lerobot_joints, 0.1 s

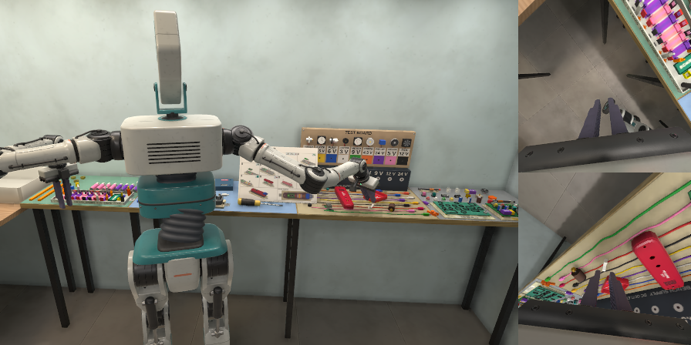R joints 127 131 -110 69 -120 53 7, 118 -892 54, 27 -55 -79, 90 44 1, 21. L joints 95 114 -100 134 85 -87 65, 229 449 100, 0 0 -100, 71 -70 0, 18. Torso joints 384. Base. Camera -1123 -14 712, 91 -23 -35, -24 -97 2
{"right_j1.pos": 127.4, "right_j2.pos": 131.2, "right_j3.pos": -110.1, "right_j4.pos": 68.9, "right_j5.pos": -119.5, "right_j6.pos": 52.7, "right_j7.pos": 7.4, "right_grip.pos": 16, "left_j1.pos": 94.6, "left_j2.pos": 114.4, "left_j3.pos": -100.1, "left_j4.pos": 133.9, "left_j5.pos": 84.6, "left_j6.pos": -87.0, "left_j7.pos": 64.9, "left_grip.pos": 14, "t1.pos": 383.5, "forward.pos": 0.0, "left.pos": 0.0, "turn_left.pos": 0.0}

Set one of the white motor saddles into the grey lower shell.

{"right_j1.pos": 128.0, "right_j2.pos": 131.3, "right_j3.pos": -111.5, "right_j4.pos": 68.3, "right_j5.pos": -119.7, "right_j6.pos": 51.4, "right_j7.pos": 7.4, "right_grip.pos": 16, "left_j1.pos": 94.6, "left_j2.pos": 114.4, "left_j3.pos": -100.1, "left_j4.pos": 133.9, "left_j5.pos": 84.6, "left_j6.pos": -87.0, "left_j7.pos": 64.9, "left_grip.pos": 14, "t1.pos": 383.6, "forward.pos": 0.0, "left.pos": 0.0, "turn_left.pos": 0.0}
